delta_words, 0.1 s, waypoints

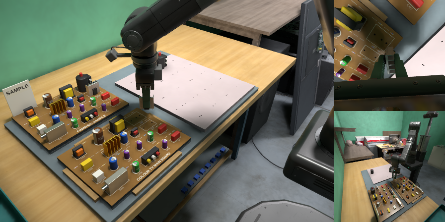R -53 451 643, 0 100 -1, -5 1 100, 19. Camera 1291, 1 60 80, 100 -1 0

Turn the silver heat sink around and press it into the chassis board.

R right 4 near 34 ccw 32 close 19
